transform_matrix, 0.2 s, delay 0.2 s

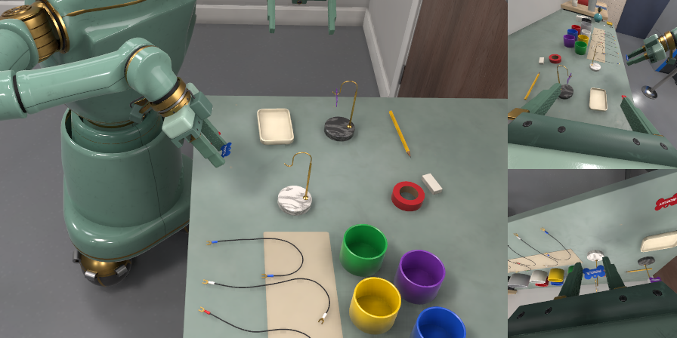R 618 -128 111, 49 36 -80, -71 70 -12, 37. L 502 187 181, 67 -58 -46, -65 -76 0, 110. Camera 1240 -631 919, -50 47 -73, 66 75 4
right matrix: -0.511 -0.707 0.488 0.618 -0.623 0.696 0.356 -0.128 -0.592 -0.122 -0.796 0.111; gripper: 0.037
left matrix: 0.349 -0.654 0.671 0.502 -0.305 -0.757 -0.579 0.187 0.886 -0.003 -0.463 0.181; gripper: 0.110

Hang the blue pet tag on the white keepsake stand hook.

right matrix: -0.477 -0.719 0.505 0.677 -0.500 0.695 0.517 -0.087 -0.723 -0.006 -0.691 0.121
left matrix: 0.349 -0.654 0.671 0.503 -0.305 -0.756 -0.579 0.187 0.886 -0.002 -0.463 0.181
